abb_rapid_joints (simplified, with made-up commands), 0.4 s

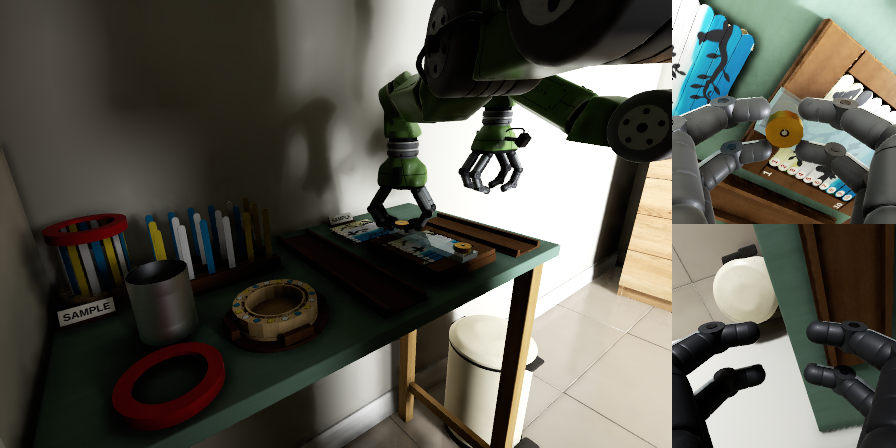R joints 10 -17 54 78 116 152 30, 448 -263 79, 0 0 -100, 24 97 0, 32, tips 19 -24 131, 18 24 131, -18 23 130, -18 -23 130. L joints -29 -9 82 15 34 -108 97, 475 -20 35, -1 0 -100, -83 -56 0, 19, tips 19 17 130, 18 -18 130, -18 -17 130, -18 17 130. Torso joints 704. Base. Camera -18 440 280, 81 -50 -33, -54 -84 -4
T_ROB_R: MoveAbsJ [10.1,-17.4,53.8,78.4,116.3,152.3,30.0], v10, fine, tool0;
T_ROB_R: g_MoveTo 31.6;
T_ROB_R: Set_thumb [19.0,-23.9,130.5];
T_ROB_R: Set_index [18.4,23.6,130.8];
T_ROB_R: Set_middle [-18.4,23.0,130.5];
T_ROB_R: Set_ring [-18.4,-22.9,130.2];
T_ROB_L: MoveAbsJ [-28.8,-8.6,82.3,14.7,34.4,-107.5,97.2], v10, fine, tool0;
T_ROB_L: g_MoveTo 18.6;
T_ROB_L: Set_thumb [18.8,17.1,130.4];
T_ROB_L: Set_index [18.4,-17.6,130.3];
T_ROB_L: Set_middle [-18.4,-17.1,130.2];
T_ROB_L: Set_ring [-18.4,17.2,130.5];
Set_torso [704.2];
Set_base [0.0,0.0,0.0];

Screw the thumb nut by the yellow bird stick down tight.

T_ROB_R: g_MoveTo 31.9;
T_ROB_R: Set_thumb [19.0,-24.4,130.7];
T_ROB_R: Set_index [18.4,23.7,130.8];
T_ROB_R: Set_middle [-18.4,22.9,130.2];
T_ROB_R: Set_ring [-18.4,-23.1,130.0];
T_ROB_L: MoveAbsJ [-28.8,-8.2,87.6,6.0,32.3,-102.9,150.6], v100, fine, tool0;
T_ROB_L: g_MoveTo 9.4;
T_ROB_L: Set_thumb [18.8,12.1,130.4];
T_ROB_L: Set_index [18.4,-12.6,130.3];
T_ROB_L: Set_middle [-18.4,-13.0,130.2];
T_ROB_L: Set_ring [-18.4,12.2,130.5];
Set_base [-0.1,0.0,0.0];
